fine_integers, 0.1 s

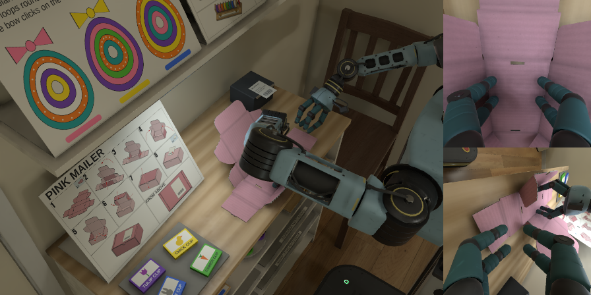R 456 -176 68, 19 75 -64, 15 62 77, 23, tips 18 -22 130, 19 17 128, -19 18 129, -19 -18 129. L 459 35 17, 0 0 -100, 100 0 0, 63, tips 19 40 131, 19 -40 131, -19 -40 131, -19 40 131. Base. Camera 46 809 1066, 41 -54 -73, -80 -60 -1
45594,-17563,6760,3410,27243,12829,2302,1812,-2221,12980,1857,1701,12835,-1857,1770,12871,-1857,-1807,12853,45857,3522,1717,22176,22246,6,6329,1856,3951,13124,1857,-3998,13112,-1857,-3982,13126,-1857,3972,13122,0,0,0

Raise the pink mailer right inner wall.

45733,-18283,6741,4174,26885,12817,4065,1818,-2818,13108,1857,2874,13082,-1857,2838,13092,-1857,-2840,13059,45827,3622,937,22206,22288,18,6456,1855,3931,13145,1857,-4131,13186,-1857,-3489,13127,-1857,3789,13128,-3,5,4
